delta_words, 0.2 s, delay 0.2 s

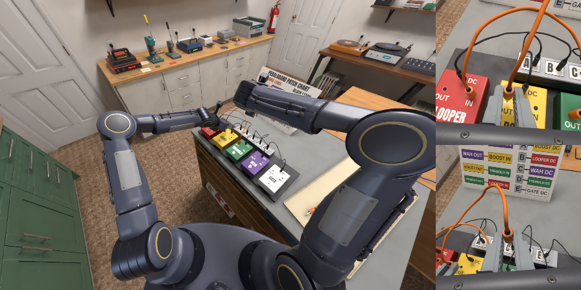R 175 389 531, 40 67 62, 85 -1 -53, 13. L 41 561 615, 47 70 54, 75 2 -67, 13. Base. Camera 687, 0 77 64, 100 0 0

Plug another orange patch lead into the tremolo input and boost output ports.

R right 1 near 1 close 13 L down 4 away 1 close 13 B500500500
